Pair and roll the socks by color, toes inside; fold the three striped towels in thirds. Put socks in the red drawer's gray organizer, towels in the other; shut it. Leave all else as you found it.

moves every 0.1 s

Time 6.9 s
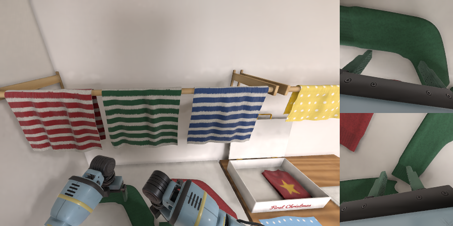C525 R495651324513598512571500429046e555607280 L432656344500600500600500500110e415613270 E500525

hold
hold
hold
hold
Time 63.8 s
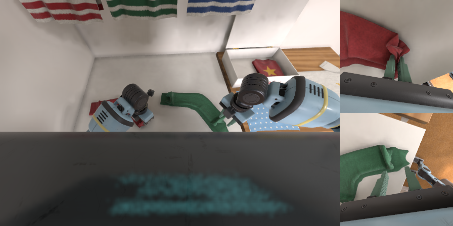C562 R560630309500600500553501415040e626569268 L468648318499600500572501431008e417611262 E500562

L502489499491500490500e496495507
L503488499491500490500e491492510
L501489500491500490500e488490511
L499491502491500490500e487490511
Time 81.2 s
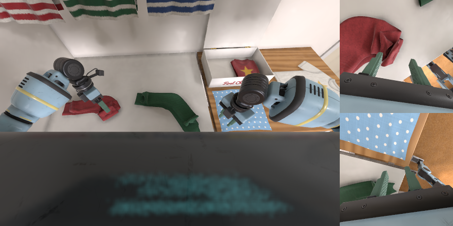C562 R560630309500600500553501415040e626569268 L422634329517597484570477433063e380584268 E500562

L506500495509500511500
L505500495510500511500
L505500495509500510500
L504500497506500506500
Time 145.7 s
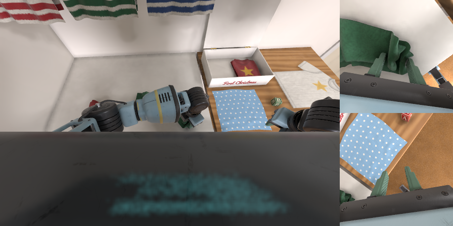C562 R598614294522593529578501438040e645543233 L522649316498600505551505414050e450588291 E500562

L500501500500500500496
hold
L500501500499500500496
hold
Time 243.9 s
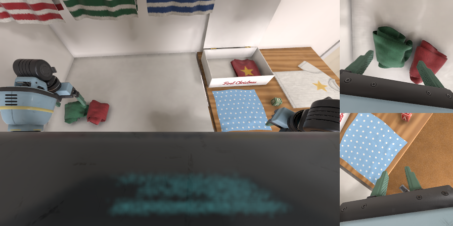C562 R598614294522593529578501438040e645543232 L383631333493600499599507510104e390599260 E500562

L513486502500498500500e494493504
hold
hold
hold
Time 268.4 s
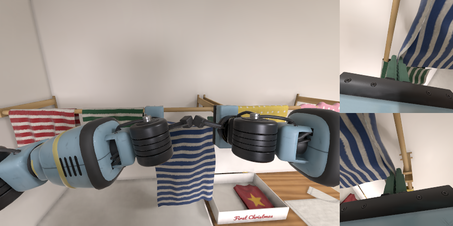C515 R534536359493516599499401516002e610529279 L486536356493515599501599485002e416546297 E500515

R499550503485500499500 L499551504485500499500
R500550503485500499500 L499551503485500499500
R500548503485499499500 L500549503485500499500e500517501
R500529502491499499500 L501530502490500499500
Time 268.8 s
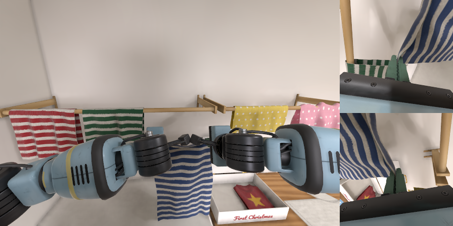C515 R534558360494538592498407538002e609533282 L486558358494537593503593463002e416555297 E500515

R500510500
R500500498499500500500 L500500499
R500500499
hold
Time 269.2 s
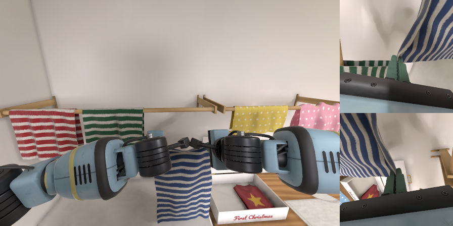C515 R534563360493543590497410543002e609534282 L486563358494542590503591458002e416555298 E500515

hold
hold
R499499500 L500499500
hold
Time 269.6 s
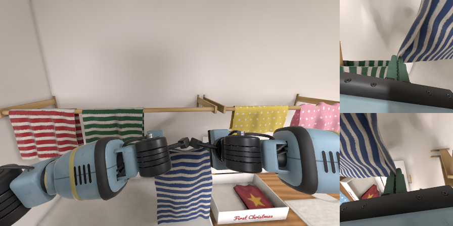C515 R534563360493543590497410543002e609534282 L486563358494542590503591458002e416555297 E500515

hold
hold
E500504
E500523
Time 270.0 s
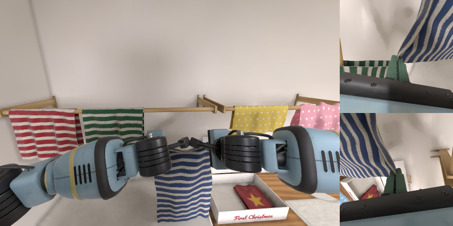C515 R533563361493543590497410543002e609534282 L486562358494542590503591458002e416555297 E500515

E500554
E500587
E500610
E500617
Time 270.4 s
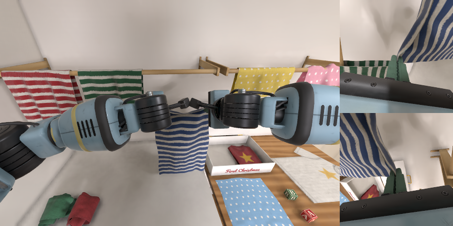C533 R534555362494543590497410543002e609526283 L487555360494542590503591458002e416548299 E500532

E500604
E500575
hold
hold
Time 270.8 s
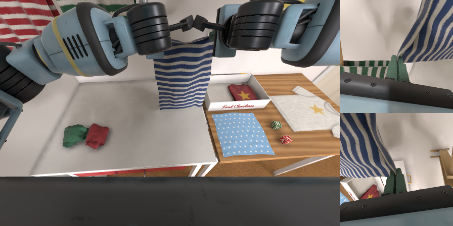C554 R535547366494543590497410543002e609518287 L488547364495542590503591458002e416539304 E500554

hold
hold
hold
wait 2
R495509501498501500500 L491507499497500501500
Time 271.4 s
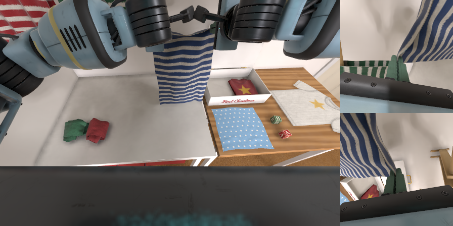C555 R535546366494543590497410543002e609518287 L488546365495542590503591458002e416539305 E500555

R490518501495501500500 L484515498494500501500
R492522496494501499500e492502506 L487519494493500500500
R497520489493500499500e499501501 L496519488493500499500
R502519485493500500500e504501498 L502518485493500499500
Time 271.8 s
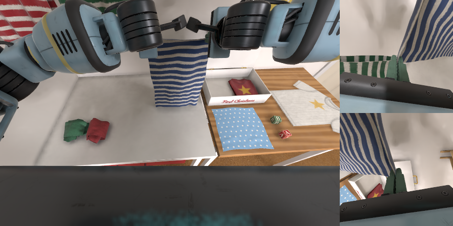C555 R532555365496550586497413550002e607519289 L483553362495550586503586450002e412542303 E500555

R503520484492500500500 L503520484493500500500
R501521481492500499500 L501522481492500500500
R501525478492500499500 L501525477491500499500
R501526475492500500500 L501525476491500499500
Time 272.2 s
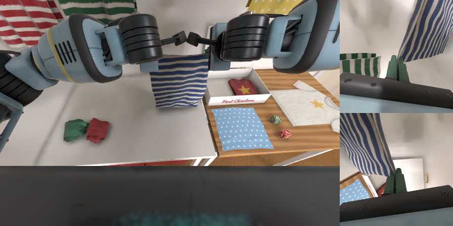C555 R533564356496560580497420559002e608521289 L484563354495560580503580440002e412546303 E500555

R502526475491500500500 L502526475492500499500
R502525475491500499500 L502526475492499499500
R502526475491500499500e503503499 L501526475491499500500
R501525475491500499500 L502525475491500500500e500506499
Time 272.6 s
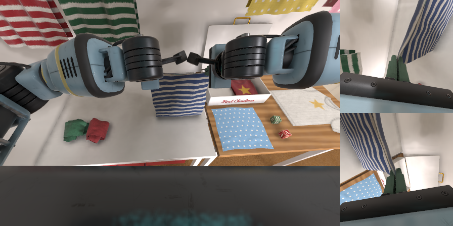C555 R533575346496569572496428569002e610524288 L484574343495569572504572431002e412552303 E500555

R501525475491500499500 L503525474491500499500e498499500
R501526474492500500500 L502525474491500499500e498497500
R502526474492500500500 L502526475491500500500e498496500
R502525475492500499500 L502525475492500500500e499501500
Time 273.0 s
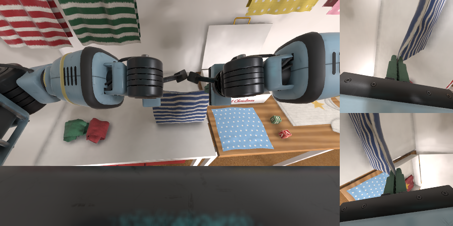C555 R534586334497578563496437577002e611527289 L485585332496578563504563422002e411552303 E500555

R502525476492500499500 L501525475492500499500e500502500
R501526476491500500500 L501526475492500499500e500501500
R501523476492500500500 L502524477492500500500e501504500
R502524476492500499500 L502525476492500500500e502512498
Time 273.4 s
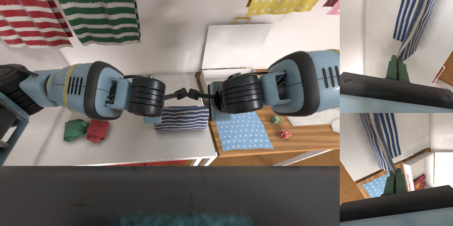C555 R534597324497585553496447584002e611531289 L486595321497584553505554416002e412553302 E500555

R502526475492500499500 L501526475492500499500e501516498
R501525476492500500500 L501524475492500499500e501516497
R501525475492500500500 L502525475491500500500
R502523476492500500500 L502524476492500500500
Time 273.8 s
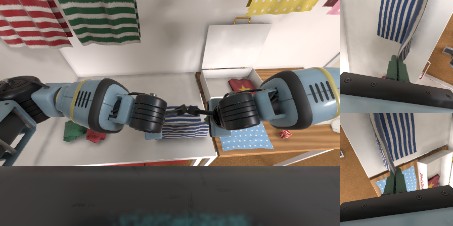C555 R535608313498590543495457590002e611536290 L486606311497590543505543410002e412560301 E500555

R502525476492500499500 L502526475492500499500
R501525476492500499500 L502524475492500499500
R501523477493500499500 L502522477493500499500
R501514485495500500500 L501514486495500500500
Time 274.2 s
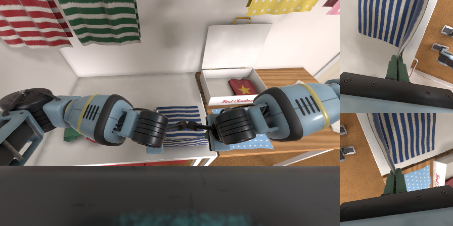C555 R536618303499595533495467594002e610543290 L487617300498595532506532406002e413568299 E500555

L500505495
hold
hold
hold
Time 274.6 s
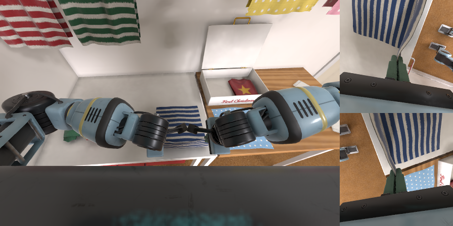C555 R536619302499595531495469595002e610544290 L487618299497595531505531405002e413569299 E500555

L500500500
hold
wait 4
R501503510496500500500 L501503510497500499500
R501507519492500499500 L501506520493500499500
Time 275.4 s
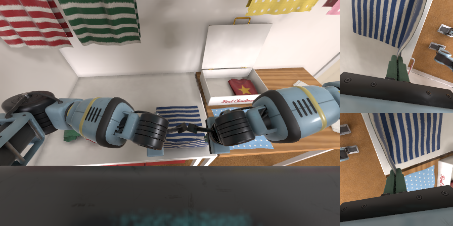C555 R536620303499596529495471596002e610543290 L487618300498596529505529405002e413568299 E500555

R502508524491500499500 L501508525490500499500
R501507523491499500500e496495503 L502508524491500499500
R500509520492500501500 L501510520492500499500
R500511517494500500500 L499512517494500499500
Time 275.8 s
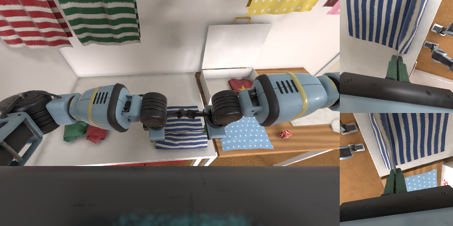C555 R537623313499599516495484599002e609542291 L488622310499599516506516401002e412568298 E500555

R499513515494500500500 L498513516494500500500
R499513515494500500500 L498513515494500500500
R499513515494500500500 L499513515494500499500
R499513515494500499500 L499514515494500499500
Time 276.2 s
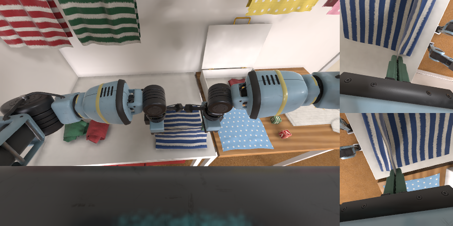C555 R536629319499600507495493600002e605545293 L487628317499600507506507400002e412570298 E500555

R499517515493500499500 L499517514494500500500
R499521514493500500500 L499521514494500500500e508504501
R499523514493500500500 L499523514493500499500
R499523513494500500500 L499522514493500499500
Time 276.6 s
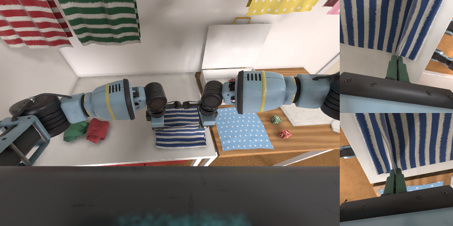C555 R536637325500600496495504600002e599551296 L487636323500600496506496400002e415572298 E500555

R499522511495500500500 L499523510494500500500
R499522508495500500500 L499523508496500500500
R500522507495500499500e484512504 L499522506496500500500
R500521506496500499500 L498521506496500500500
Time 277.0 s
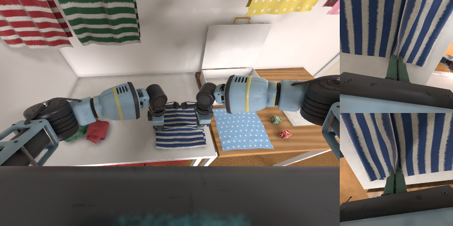C555 R536647329501599488495512599002e593557298 L486646327500599488506488401002e420576297 E500555

R499513504498500500500 L499513504
hold
L500500499500500500500
L500500499
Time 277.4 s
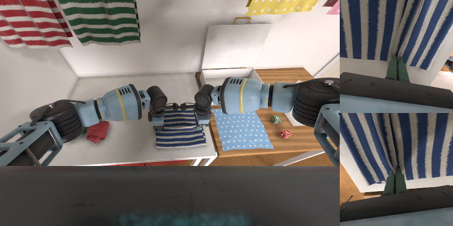C555 R536651331501599487495513599002e591559298 L486649328500599487505486401002e422577297 E500555

hold
hold
R501490498501500500500 L501490498501500500500
R501481496 L501480496502500500500
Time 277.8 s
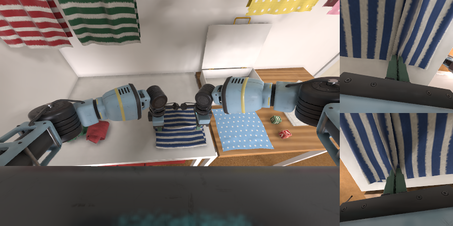C555 R536649330501599487495513599002e592558298 L487648327500599487506487401002e421577297 E500555

R501476495502500500500 L502476495502500500500
R501478494502500500500 L502478495501500500500
R501477495502500500500 L502477495501500500500
R502478494502500500500e509484498 L502477494502500500500
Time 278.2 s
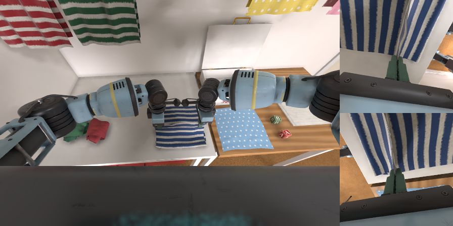C555 R536638328500600491495509599002e597553297 L487637325500600490506490401002e418573298 E500555

R501478489502500500500 L502478489503500500500
R501478483503500500500 L502479484503500500500e490490502
R501479480504499500500 L501479480503500500500
R502479480504500500500 L501478480503500500500
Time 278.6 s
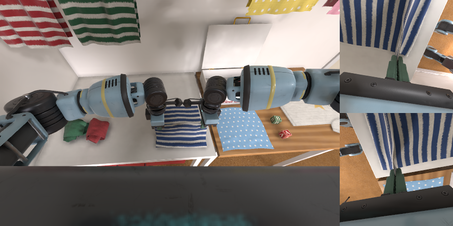C555 R537628320500600496494504600002e602546295 L488627318501600496506496400002e414569299 E500555

R502479481503500500500 L502478481504500500500
R501481480503500500500 L502481481504499501500
R502486477504500500500 L502486477504500501500
R502493473504500500500e510492494 L502493473504500500500
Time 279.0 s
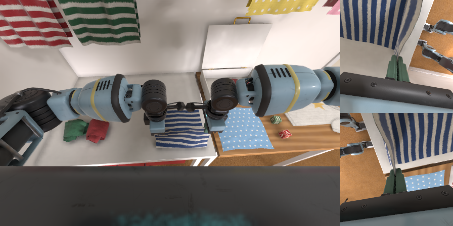C555 R537621311500600502495498600002e608542292 L488620308500600502506502400002e412567299 E500555

R502496472504500500500 L502496471504500500500
R501497472504500500500 L502498472504500501500
R502504476504500500500 L502504475503500501500
R502511480503500500500 L502510480502500500500
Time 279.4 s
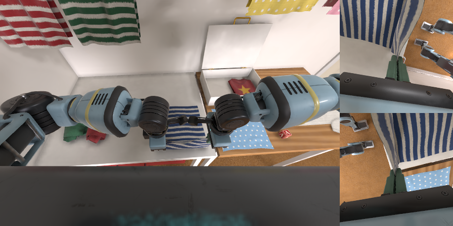C555 R538621301500600508494492600002e611541290 L489620298499600507506508400002e413569299 E500555

R501514482502500500500 L502514482502500500500
R501513484502500500500 L502513483502500500500
R501508490 L501508489
hold
